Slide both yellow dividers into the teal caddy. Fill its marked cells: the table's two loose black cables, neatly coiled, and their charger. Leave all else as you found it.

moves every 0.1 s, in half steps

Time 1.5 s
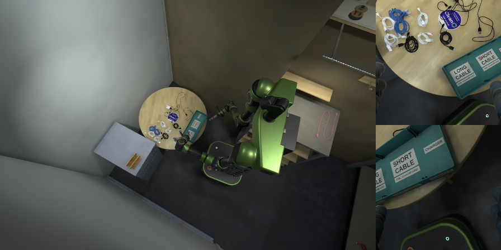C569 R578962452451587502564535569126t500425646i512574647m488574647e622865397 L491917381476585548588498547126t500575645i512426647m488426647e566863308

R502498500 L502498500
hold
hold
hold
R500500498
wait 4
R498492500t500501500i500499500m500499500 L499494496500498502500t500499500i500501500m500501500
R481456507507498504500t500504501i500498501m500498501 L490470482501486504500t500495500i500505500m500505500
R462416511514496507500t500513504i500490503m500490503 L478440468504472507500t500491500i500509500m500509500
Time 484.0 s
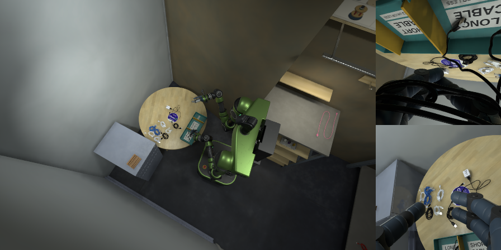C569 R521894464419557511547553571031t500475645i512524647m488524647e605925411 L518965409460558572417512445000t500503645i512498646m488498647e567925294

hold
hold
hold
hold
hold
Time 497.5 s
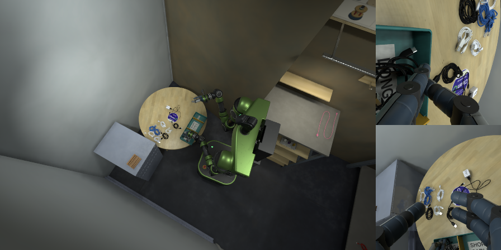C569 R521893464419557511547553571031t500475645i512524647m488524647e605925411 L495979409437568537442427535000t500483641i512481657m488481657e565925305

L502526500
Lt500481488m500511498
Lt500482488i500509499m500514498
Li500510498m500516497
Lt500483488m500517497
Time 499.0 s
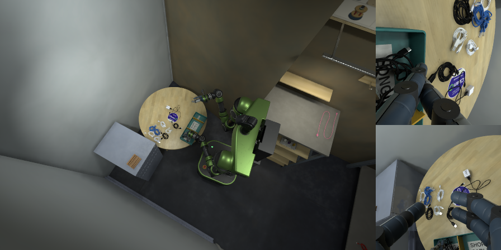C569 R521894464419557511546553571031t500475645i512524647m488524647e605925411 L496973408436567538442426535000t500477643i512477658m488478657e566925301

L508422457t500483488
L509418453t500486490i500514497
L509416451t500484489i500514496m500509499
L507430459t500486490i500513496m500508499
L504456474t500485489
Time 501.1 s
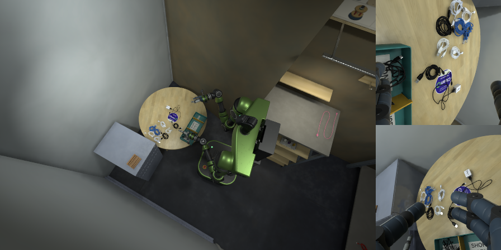C569 R520893463419557510546553571031t500475645i512524647m488524647e605925411 L497955397436567537442426534126t500576645i512426647m488429650e571924289

Lm500497498 B515494544
Lm500495497 B520493557
Lt500499501i500501500m500496497 B522492566
Lm500498498 B523492568
Lt500499500m500500499 B521493563
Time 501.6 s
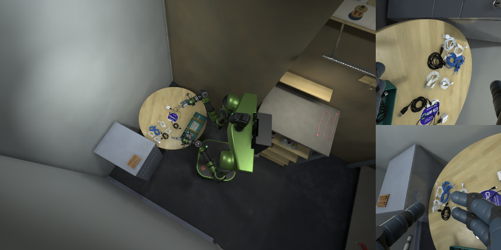C569 R487894449418557492529553580031t500475645i512524647m488524647e584925416 L479955379429567522436426520126t500575646i512427647m488425647e575924289

B517494551
B511496536
B505498518
hold
hold
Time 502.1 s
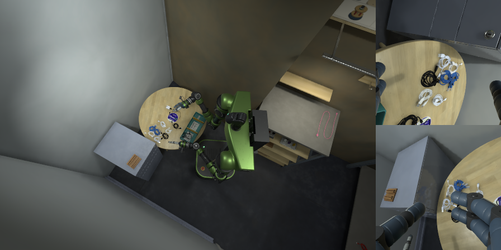C569 R476893441419557485522553582031t500475645i512524647m488524647e572925417 L474955370428567516434426515126t500575645i512427647m488426647e577924290

hold
hold
R489524521502500491500t500498500i500502500m500502500 L496504509529490485500t500497500i500503500m500504500
R477548542506500480500t500497500i500503500m500503500 L494506518556480468500t500496502i500502501m500502501
R467570559508498473500 L490504529580472456500t500492503i500505502m500506502
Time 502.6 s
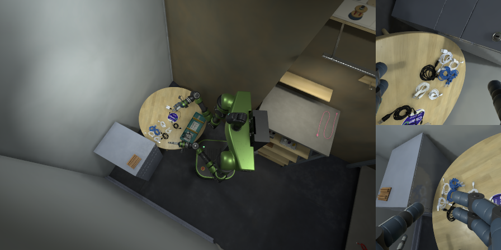C569 R474898445423562486525550583035t500473645i512526647m488525647e571925419 L474955372433571524427432497126t500572646i512428647m488428647e577924291

R464576564510498471500t500497500i500503500m500503500 L489502533585468453500t500495500i500504500m500504500
R464576564510498471500 L487494534585466453500t500498499i500508499m500507499
R464576564509500469500t500497500i500503500m500503500 L485486534586464455500t500496498i500508498
R464574564509500469500 L485480532584464455500t500499499i500497499m500498499
R464576564509500469500t500497500i500503500m500503500 L483476533584464455500t500494501i500500501m500502501
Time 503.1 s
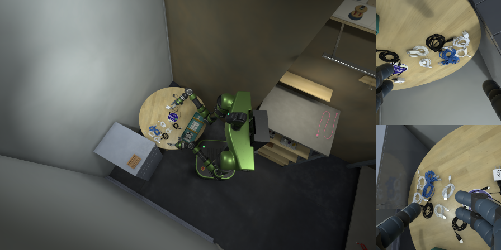C569 R466915459439578489534539586043t500470645i512529647m488529647e561923428 L471954381447566554418478447114t500566646i512435647m488434647e574925296

R464576564510500471500 L481472531582462456500t500496500i500504500m500505500
R464576564510500471500t500497500i500503500m500503500 L478466530582462454500t500492500i500510500m500511500
R464576564510500471500 L475462526580460454500t500491499i500509499m500510499
R464574564510498471500t500497500i500503500m500503500 L474462522577460453500t500499500i500499500m500499500
R464576564510498471500 L472460519575458453500t500494500i500503500m500503500
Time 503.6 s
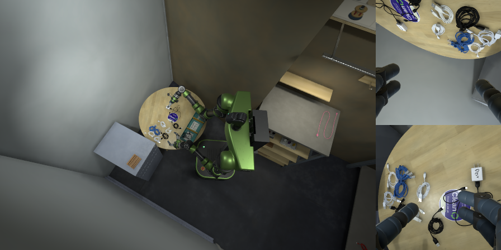C569 R458932473457590493540526588050t500466645i512533647m488533647e550918437 L466947387447545572440540431097t500557646i512443647m488443647e570925301

R462574565510500471500t500497500i500503500m500503500 L471458515575458451500t500494500i500506500m500507500
R463576562510500471500 L468458514574458450500t500490499i500510499m500511499
R461574563510500471500t500497500i500503500m500503500 L469458509574458448500t500494500i500510500m500511500
R461576563510500471500 L469460507573458446500t500496500i500504500m500505500
R462576565512500471500t500497500i500503500m500503500 L470460505571458444500t500495500i500505500m500505500
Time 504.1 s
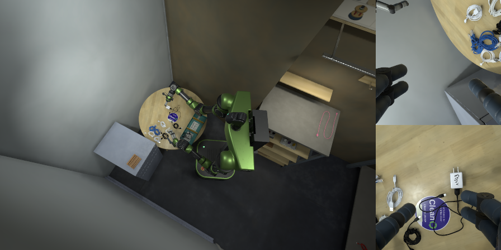C569 R450949487477597499543511589056t500462645i512536647m488536647e537910447 L459938390437527573484588455076t500547646i512453647m488455647e564925305

R464576564512498471500 L470462503571460442500i500504500m500505500
R465570560510498473500 L472462503570462438500t500492500i500508500m500505500
R477548540508498480500 L475464500569462434500t500495500i500510500m500505500
R489524521 L478464501568464431500t500492500m500509500
L484464500567466427500t500495500m500505500
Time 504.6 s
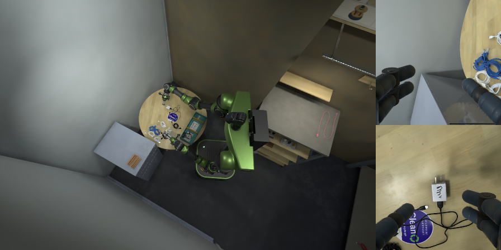C569 R445961497493600503543500590060t500461645i512538647m488537647e524895456 L453930391428523566535593505057t500538646i512464647m488463647e558925309

L490462502564470423500t500492500i500505500m500508500
L497462503562476422500t500495500i500505500m500505500
L503458503561480418500t500495500i500509500m500509500
L511456504558486416500t500495500i500505500m500505500
L519450502554492415500t500495500i500505500m500505500
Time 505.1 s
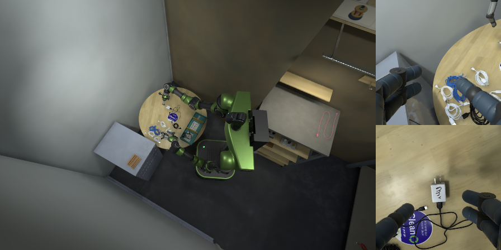C569 R445961497493600504543500590060t500461645i512538647m488537647e524895456 L452923391433534566572553545042t500531646i512472647m488472647e551923311

L527444500551498418500t500495500i500506500m500505500
L533442498544504424500t500495500m500505500
L526456498530506446500t500495500i500505500m500505500
L516474498t500496499i500503499m500503499
Lt500498500i500502500m500502500
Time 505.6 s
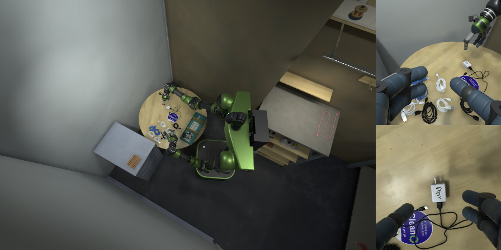C569 R445961497493600504543500590060t500461645i512538647m488537647e524895456 L458914392453543577585500552027t500523645i512478646m488478646e545922311

Lt500495499i500504499m500504499
Lt500501500i500499500m500499500
Lt500501500i500499500m500500501
Lt500501501m500499501
R501496498
hold
R500496498
hold
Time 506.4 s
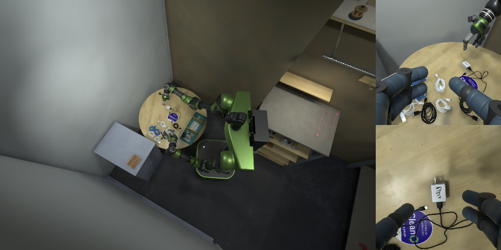C569 R445961497493600504543500590060t500461645i512538647m488537647e524895456 L458914392453543577585500552026t500522646i512479646m488479647e544922311

hold
hold
R501498498 L501500498
R501508498e500510500 L501508498e498510500
R501524498e500526500 L501526498e498526500
R503544497e500542500 L501546498e500544500
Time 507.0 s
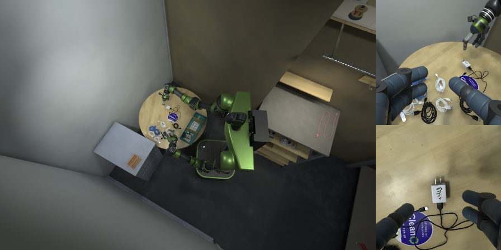C569 R445962497492600504543500590060t500461645i512538647m488537647e523897456 L458915392453543577585500552026t500522646i512479646m488479647e544923311

R501556498e499550502 L501558498e502552500
R501562498e499552502 L501562498e502556500
R501556498e499552502 L501556498e500556500
R501542498e500552500 L502542500e496552501
L502522500
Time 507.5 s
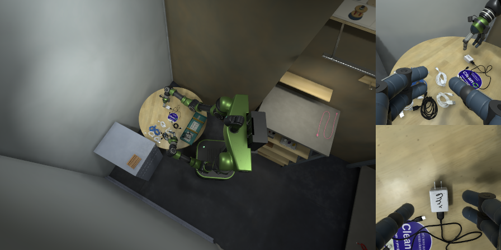C569 R445975497493600504543500590060t500461645i512538647m488537647e523908456 L458927392453543577585500552026t500522646i512479646m488479647e545935311

hold
L501500498
hold
R502498500
hold
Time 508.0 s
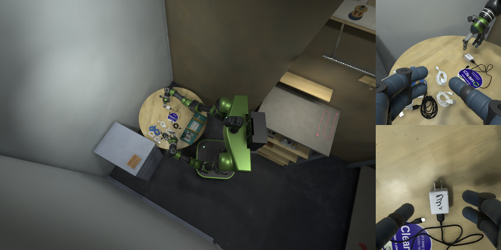C569 R445976497493600504543500590060t500461645i512538647m488537647e523910456 L458929392453543577585500552026t500522646i512479646m488479647e544937311

hold
R507514496
R514538490
R522558487500502502500
R522564487
R517556492
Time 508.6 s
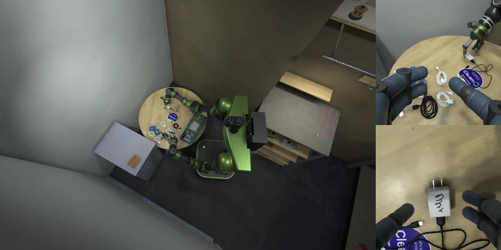C569 R447984495492600504544500590060t500461645i512538647m488537647e525912455 L458929392453543577585500552026t500522646i512479646m488479647e544937311

R509550496
R505536497500500500500
hold
R501506498
Rt500501500i500499500m500499500
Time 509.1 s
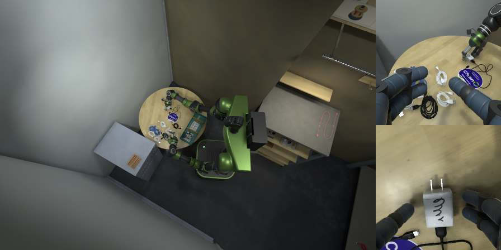C569 R448991495492600504544500590060t500461645i512538647m488537647e525912455 L458929392453543577585500552026t500522646i512479646m488479647e544937311

Rt500505500i500495500m500495500
hold
Rt500505500i500495500m500495500
Rt500505500i500495500m500495500
Rt500505500i500495500m500495500
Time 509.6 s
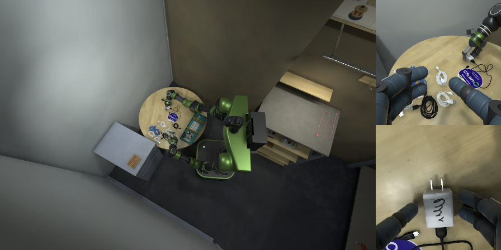C569 R448991495492600504544500590050t500466645i512533647m488533647e525911455 L458929392453543577585500552026t500522646i512479646m488479647e544937311

Rt500505500i500495500m500494500
Rt500505500i500495500m500494500
Rt500504500i500495500m500494500
Rt500504500i500495500m500494500
Rt500504500i500495500m500494500
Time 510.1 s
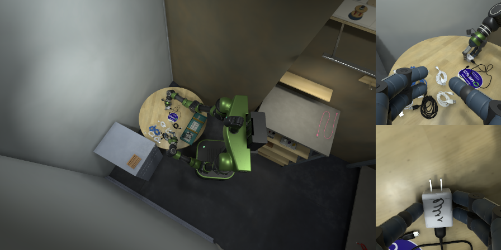C569 R448991495492600504544500590034t500473645i512525647m488524647e525911455 L458929392453543577585500552026t500522646i512479646m488479647e544937311

Rt500501501i500495500m500499500
Rt500501500i500499500m500498499
Rt500511496i500492497m500490496
Rt500522492i500485495m500483494
Rt500527488i500480492m500479492
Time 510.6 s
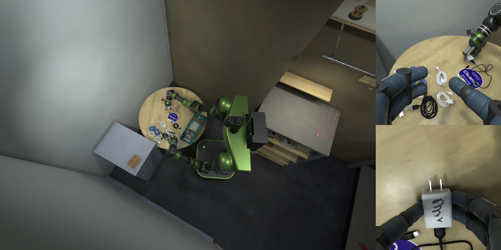C569 R448991495492600504544500590029t500476645i512522646m488522646e525911455 L458929392453543577585500552026t500522646i512479646m488479647e544937311

Rt500525489m500479492
Ri500479492m500478492
Rt500524490
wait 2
R502472500 L523486536504508501500
R502448500 L544476574509516502500
R502428500 L562468605511524504500
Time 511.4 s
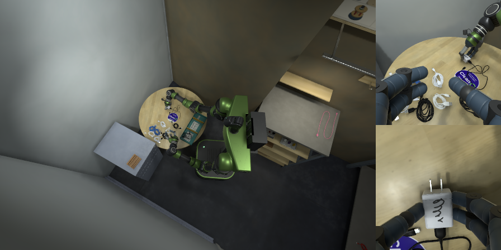C569 R448989495492600504544500590029t500476644i512522646m488522646e526913455 L459928394454542579586500550026t500522646i512479646m488479647e544936312

R505426497499500502500 L567470611511526504500
R517432494493508512500 L567474611511526504500
R533440490485514522500 L567480611511526504500
R546446487479520532500 L568488613513526503500
R550448486476520537500 L568496613513526503500
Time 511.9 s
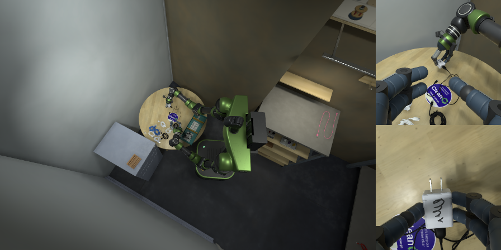C569 R452974494482598498549510587029t500476644i512522646m488522646e535921451 L475922421470533589595499532026t500522646i512479646m488479647e542934320

R552452486476522537500 L566506614513526501500
R552454486476522537500 L566514612511526502500
R550456486476524537500 L566522612511526504500
R550456486476522537500 L566528612511526504500
R550458486476522537500 L566534612511526504500
